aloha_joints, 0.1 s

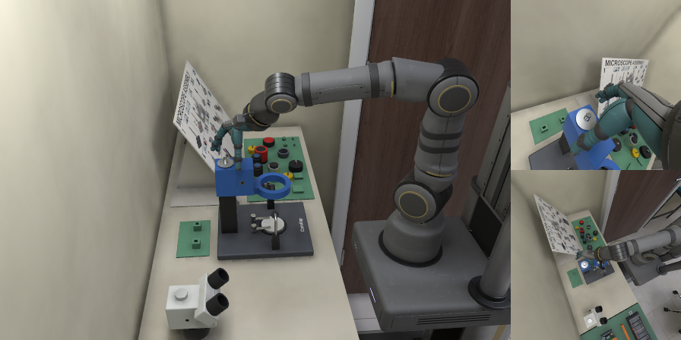R joints 43 -7 34 106 -20 45 69, 493 -84 1053, 28 18 -94, 50 -87 -1, 81, tips 13 -10 103, 20 90 104, 5 89 105. Torso joints 464. Base. Camera 468 766 1597, -4 -82 -57, -100 6 -2
[0.744, -0.126, 0.596, 1.849, -0.348, 0.794, 1.204, 1.00, 0.013, -0.010, 0.103, 0.020, 0.090, 0.104, 0.005, 0.089, 0.105, 0.464, 0.000, 0.000, 0.000]

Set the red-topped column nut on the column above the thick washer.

[0.747, -0.134, 0.562, 1.821, -0.307, 0.813, 1.119, 0.97, 0.013, -0.005, 0.104, 0.020, 0.081, 0.105, 0.005, 0.082, 0.105, 0.464, 0.000, 0.000, 0.000]
